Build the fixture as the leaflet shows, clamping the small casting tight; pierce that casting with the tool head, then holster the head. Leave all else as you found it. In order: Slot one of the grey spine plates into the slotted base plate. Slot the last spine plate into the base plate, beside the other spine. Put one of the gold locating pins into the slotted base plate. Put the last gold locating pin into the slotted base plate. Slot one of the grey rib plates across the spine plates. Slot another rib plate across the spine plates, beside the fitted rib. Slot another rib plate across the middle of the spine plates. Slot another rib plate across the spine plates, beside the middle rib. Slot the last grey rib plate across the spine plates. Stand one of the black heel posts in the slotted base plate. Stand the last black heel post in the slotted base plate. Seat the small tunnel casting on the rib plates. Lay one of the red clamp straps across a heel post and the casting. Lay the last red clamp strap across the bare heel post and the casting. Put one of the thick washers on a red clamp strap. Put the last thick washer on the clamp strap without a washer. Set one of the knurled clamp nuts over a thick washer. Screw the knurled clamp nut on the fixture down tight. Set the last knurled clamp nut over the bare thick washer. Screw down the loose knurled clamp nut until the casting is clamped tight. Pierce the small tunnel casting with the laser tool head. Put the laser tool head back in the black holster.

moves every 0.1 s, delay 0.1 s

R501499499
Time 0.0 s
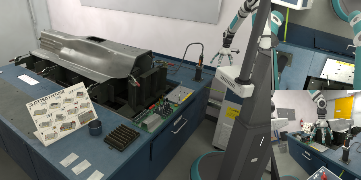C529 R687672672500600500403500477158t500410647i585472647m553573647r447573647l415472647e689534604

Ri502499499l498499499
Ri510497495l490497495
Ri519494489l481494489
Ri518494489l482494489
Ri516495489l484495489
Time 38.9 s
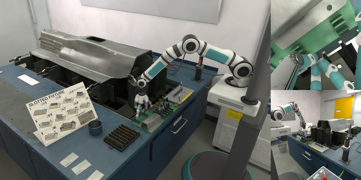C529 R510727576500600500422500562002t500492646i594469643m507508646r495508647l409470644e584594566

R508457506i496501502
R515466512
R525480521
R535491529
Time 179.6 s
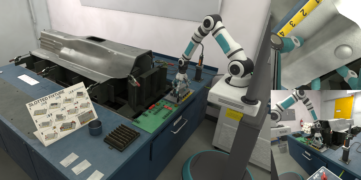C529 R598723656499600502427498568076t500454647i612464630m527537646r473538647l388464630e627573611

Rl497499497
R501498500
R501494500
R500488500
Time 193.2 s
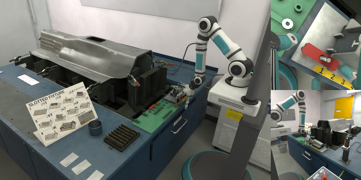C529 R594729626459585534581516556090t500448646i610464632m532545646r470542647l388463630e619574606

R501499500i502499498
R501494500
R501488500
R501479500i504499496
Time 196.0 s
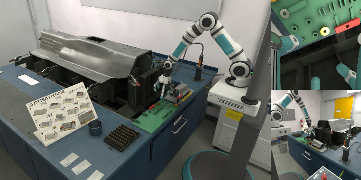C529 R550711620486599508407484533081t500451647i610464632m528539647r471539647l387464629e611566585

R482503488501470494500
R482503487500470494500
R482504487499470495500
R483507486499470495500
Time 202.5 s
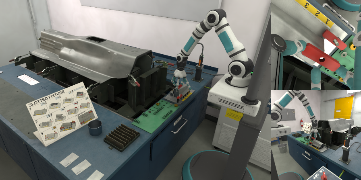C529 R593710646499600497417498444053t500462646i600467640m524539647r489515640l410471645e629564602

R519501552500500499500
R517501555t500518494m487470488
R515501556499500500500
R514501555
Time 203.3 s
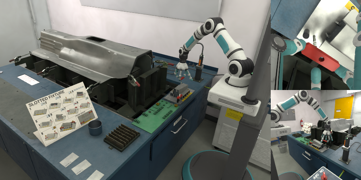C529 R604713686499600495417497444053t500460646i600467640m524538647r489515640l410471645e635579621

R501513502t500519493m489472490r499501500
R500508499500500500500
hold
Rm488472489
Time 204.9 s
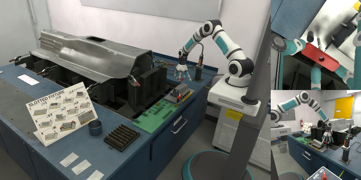C529 R604718688500600496417498444054t500460646i600467640m524538647r489516641l410471645e634584624

R500507498501499498500
R501505499
R501503499
hold
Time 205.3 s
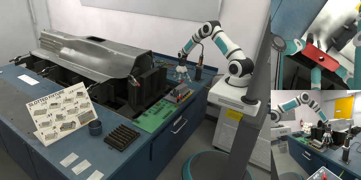C529 R605721687502600497418500443054t500460647i600467640m524538647r489516641l410471645e633586624

hold
R500498499
R500499499
R500502499
R501506499
R501509499
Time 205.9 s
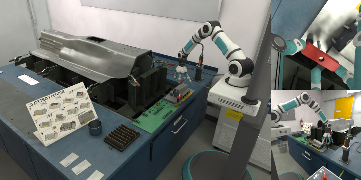C529 R604722687502600497418500443054t500460647i600467640m524538647r489516641l410471645e633586625

R501510499
R500509499
R500507499m490473491r499501500
R500504499
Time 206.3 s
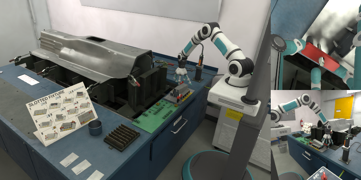C529 R604727687502600497418500443054t500460647i600467640m524538647r489516641l410471645e632589626

hold
hold
Rt500520493m489472490r501499499
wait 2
R501499499t500515495m489480493
Rt500505498m497492498
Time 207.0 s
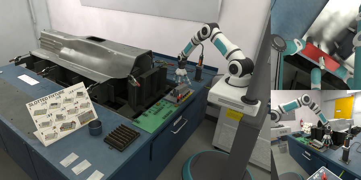C529 R604728687502600497418500443054t500460647i600467640m524538647r489516640l410471645e632590626

Rt500499500m501500500r499501500
Rm501500500
Rm501500500r499502501
Rt500499500m501500500r499502501
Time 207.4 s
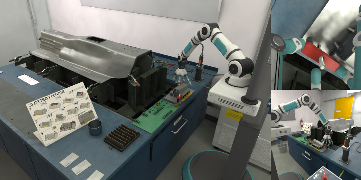C529 R604728687502600497418500443057t500458647i600467640m525540647r488517640l410471645e632590627

Rt500498500m502502500r498503501
Rt500494500i504499497m505504500r493510503l492498496
Rt500491500i506498496m508507500r487518505l487496492
Rm507505500r486519505l483494488
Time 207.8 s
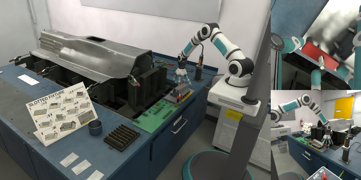C529 R604728687502600497418500443067t500454647i601467639m528542647r484523643l406470643e632590627

Ri505499496m503502500r489515503
Ri508498493m500499500l491497493
Ri507498494m499498500r497504500l495498496
Rm499497500r498502500l496499497
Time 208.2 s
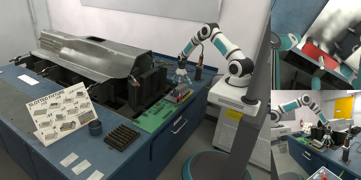C529 R604728687502600497418500443089t500448647i610464632m532545647r471541647l391464632e632590627

Rm499497500l497499497
Ri501500499m499498500r499501500
Rl498500499
hold
R500494499
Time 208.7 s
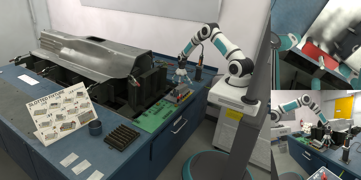C529 R604728687502600497418500443088t500448647i613464629m531543647r470542646l387463629e632590627

R500487499
R501478499
R501471498t500502500m499498500r501499500
R500467494t500506500m497496500r503496500
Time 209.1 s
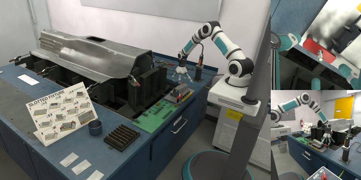C529 R605721687502600497418500443088t500448647i613464629m531542647r470542646l387464629e633586625

R500468485500499500500t500509500m495493500r505493500
R500479469500496500500t500511500m493492500r506491500
R500490453500494500500t500511500m493491500r507491500
R499496443499493500500t500511500m493490500r507491500
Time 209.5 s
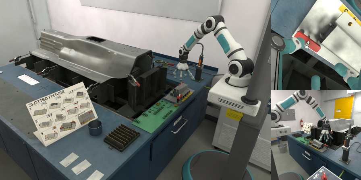C529 R604710675502600497420500439065t500460647i613464629m524534647r476533647l387464629e634572615

R498498441499493500500t500511500m493490500r507491500
R495499442500493500500t500511500m493490500r507490500
R491499443500493500500t500506500m493490500r507490500
R484499446500493500500t500506500m496495500r503496500
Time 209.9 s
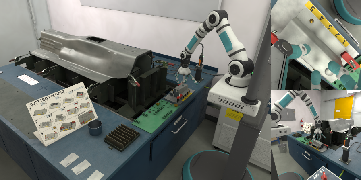C529 R602710653502600498427500432041t500472647i613464629m517524647r483523647l387464629e633565606

R477499449500492501500t500505499m497496499r503496499
R469498453500491501500t500507497i499500501m496495497r503496498l501500501
R465499456501491501500t500502500i500499500m499498500r501499500l500499500
R465501461501492502500t500502499i499500500m498498499r501499499l501500500
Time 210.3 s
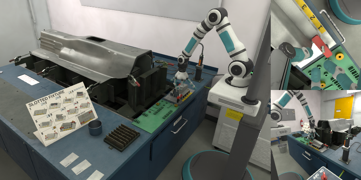C529 R591710631502600499435501424027t500479645i613464629m513517646r487518646l387464629e628560595

R470506467500493502500t500506498i497501502m497495498r503496498l503501502
R481517480t500499501i500500499m500501501r500500501l499500499
R491527491500499501500m501502501
R498526498i502500499l494498494
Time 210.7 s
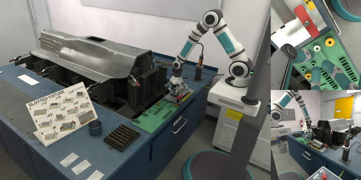C529 R579717619501600501442501419025t500480646i611464630m512517646r488517646l391464633e617564590

R501518500i501500500m501501500l496499496
R501508500l496499496
R501502500l498499498
hold
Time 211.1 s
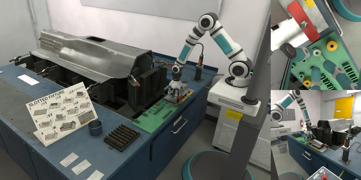C529 R579722619500600501442500419027t500478647i613464629m513518646r487518647l390464631e614567592

Rl497499497
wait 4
R502499501
hold
hold
hold
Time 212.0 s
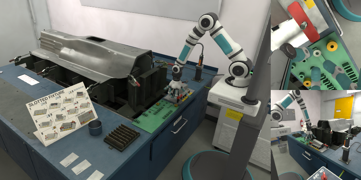C529 R579722619500600500442500419027t500478647i613464629m513518646r487518647l389464631e614567593

R501495500
R501490500
R501485500
R501481500
R499476499
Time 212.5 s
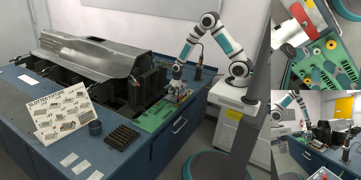C529 R579718619500600501442500419027t500478647i613464629m513518646r487518647l389464631e616565591

R497473498
R497478498
R498486498
hold
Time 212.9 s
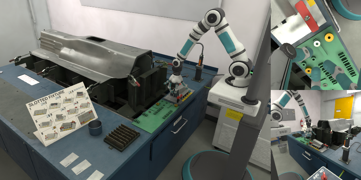C529 R578708619500600501442500419027t500478647i613464629m513518646r487518647l389464631e621559586

R500497500
hold
hold
R502500500
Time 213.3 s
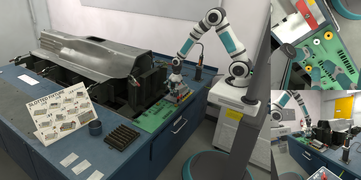C529 R578707618500600501442500419027t500478647i613464629m513518646r487518647l389464631e622558586

hold
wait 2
Rt500496501m502503502r498503501
Rt500480505m512516505r488516505
Rt500459506m526536506r474535506
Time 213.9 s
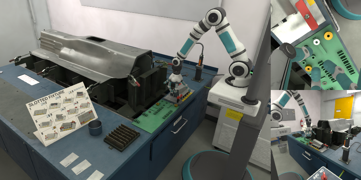C529 R578707618500600500442500419032t500476648i613464629m514519647r486519647l389464631e622558586

Rt500446500m531543501r469543501
Rt500454495m529540495r471540495
Rt500471493r482524493
Rm509512495
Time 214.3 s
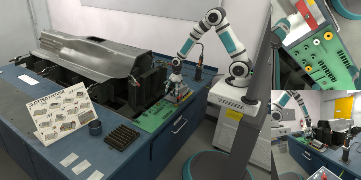C529 R578707618500600500442500419155t500414648i613464629m550569649r450569649l389464631e622558586

hold
Rt500499500r499502499
hold
Rt500506500m499499500r501499500l498499498
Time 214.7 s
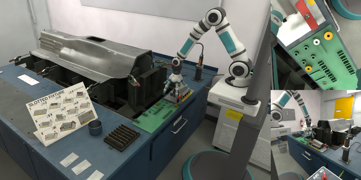C529 R578707618500600500442500419158t500409646i613464629m553573647r447572647l389464631e622558586

R501502500500498500500t500511500m497496500r503496500
R500506500500497500500t500512500m495493500r505493500
R500508500500497500500t500510500m494492500r506492500l499500499
R500508500500497500500t500507500m494492500r506492500
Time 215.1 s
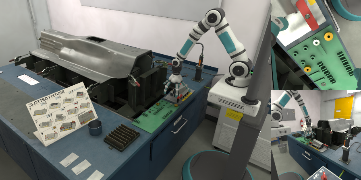C529 R577709618500600500444500417146t500422647i613464629m548567647r452567647l388463630e621559586

R500508500500496500500t500505500m494492500r506492500
R500508501500496501500t500504500m494491500r506491500
R500508501500496501500t500504500m494491500r506491500
R500509500500496500500t500506500m493491500r506491500
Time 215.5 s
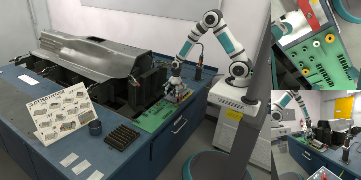C529 R577713619500600500449500414124t500429647i613464629m541556647r459556647l389464631e619561588

R499508500500497500500t500507500m493491500r507491500
R499508500500497500500t500507500m493491500r507491500
R500508500500496500500t500507500m493491500r507491500
R501508500500496500500t500508500m493491500r507491500
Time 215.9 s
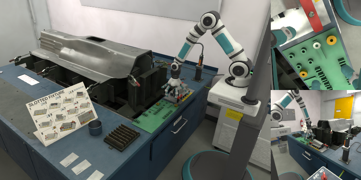C529 R576717618500600500454500411101t500437647i613464629m533546647r467545647l389464631e616564590

R500508500500497500500t500508500m493490499r507491499
R500509500500497500500t500508499m493490494r507491494
R500508501500496501500t500509499m493490490r507491490
R500508500500496501500t500510500m494491488r506491488
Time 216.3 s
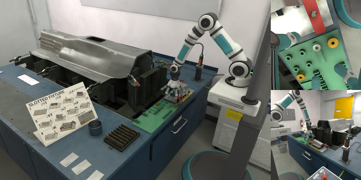C529 R576721618500600500459500409074t500447646i613464629m524533643r476534643l389464631e614567591

R500508500500497500500t500511496m494492491r506492491
R500508500500497500500t500511492m494492495r506492495
R500508500500496500500t500511489m494492498r506491498
R500507500500497500500t500510490m497495499r503495499
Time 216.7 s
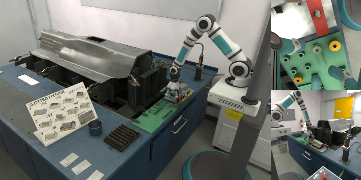C529 R575725619500600500463500407047t500461640i613464629m516523633r483523633l389464631e611570593

Rt500510494m498497500r503496500
R501501500t500509497
Rt500507499r501499500
Rt500497501m499499499r501499499
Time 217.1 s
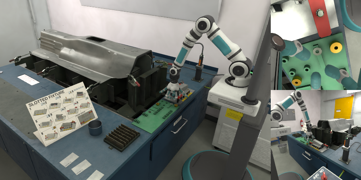C529 R575727619500600500465500406032t500474632i613464629m514519632r487518633l389464631e610571593

Rt500504496i497501503m495493496r504494496l501500500
Rt500503500i500500499m500499500r500500501l497499497
R501500500m501501501r499501501
R500505499l497499498
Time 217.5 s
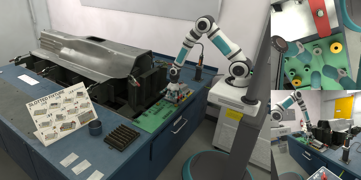C529 R575727619500600500465500406025t500477631i611464631m512516631r488516632l390464632e610571593

R499511497500499501500i502499498l497499497
R498520495i502499498l499500499
R498526494
R499524496i504499496
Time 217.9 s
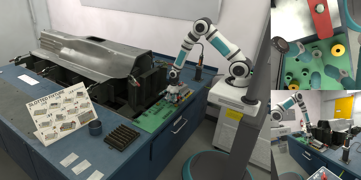C529 R574735617500600500466500406028t500477633i609465633m513518632r487518632l387464629e605578595

R500518499
R502512500
R502508500
R501504500
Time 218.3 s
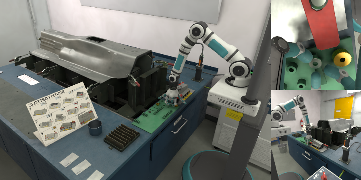C529 R574741616500600500466500406028t500477633i609465632m513518632r487518632l387464629e603582597

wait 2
Rm499499501r500499501
Rm497497501r502497501
Rm497496500
Rm497495500r503497501
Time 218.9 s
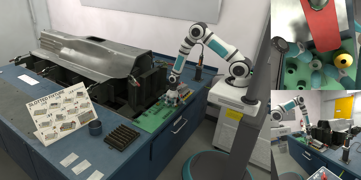C529 R574742616499600500466500406025t500477633i609465632m511516633r489515632l387464629e602583597

Rm497495500r503496501
Rm497496500
Rm496496500r503496501
Rm499500499r503496500
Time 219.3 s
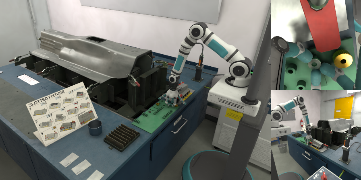C529 R574742616499600500466500406019t500477633i609465632m509512634r492512632l387464629e602583597

R501500501r503496500
Rr503496500
Rt500502499i503499497m497497498r499500500
Rt500505498i500500499m496495497r500500499l504501504
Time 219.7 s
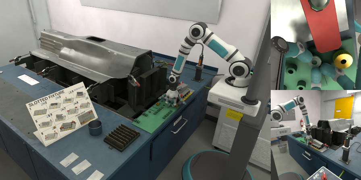C529 R574742616500600500466500406016t500477633i609465632m509512633r495508632l387464629e602583597

Ri497501502l506502505
Rt500504498i496501503l506502505
Ri497501502r501499499l506502505
Rl506502505
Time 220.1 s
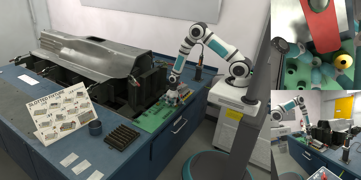C529 R574742616500600500466500406015t500478633i602467638m509511634r494509632l393465635e602583597

Ri501500499l506502505
hold
R500497500l501500501
R500494500499500500500
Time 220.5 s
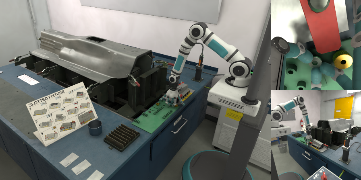C529 R574742616500600500466500406015t500478633i598468641m509511634r494509632l397467638e602583597

R501492500
R502492500i504498497m496496497r501498499
R502492500
R501492500r502498498
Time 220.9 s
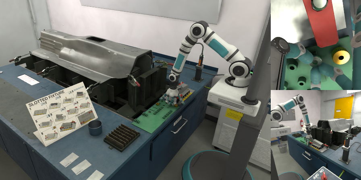C529 R574739616500600499466499406013t500479632i598468641m508510633r494508632l399467639e604581597

R501492500
R501493500
Rm497497498
R501498500t500502499i504499497r503499499l498499498
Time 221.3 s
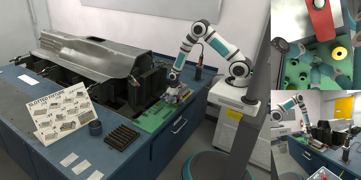C529 R574736616500600499466499406013t500479632i599468640m508510634r493508632l399467639e605578596

Ri505499496l497499498
hold
Rm498497497r501499499l496499497
Ri505498496
